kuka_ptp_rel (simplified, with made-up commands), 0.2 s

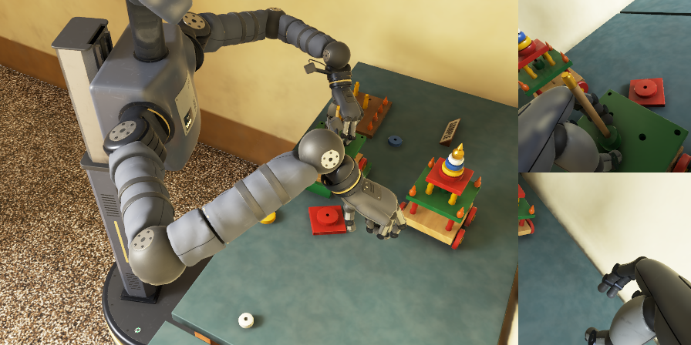R joints 111 66 -84 99 -98 82 -147, 559 -351 328, 0 0 -100, 100 0 0, 48, tips 15 16 124, 23 78 125, 6 79 125, -10 40 66, -21 39 59. L joints 65 52 -64 109 91 -59 7, 491 106 140, -20 -25 -95, -66 75 -6, 35, tips 14 -22 124, 23 -71 125, 7 -72 126, -10 -42 60, -22 -40 54. Torso joints 643. Base. Camera 447 -990 1101, -10 69 -71, 99 15 0

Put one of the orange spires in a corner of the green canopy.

R: GRIP(48.0)
L: GRIP(35.2)
L: SET_ring({ring_x 0.1, ring_y 1.7, ring_z 4.0})
L: SET_little({little_x 0.9, little_y 0.7, little_z 3.2})
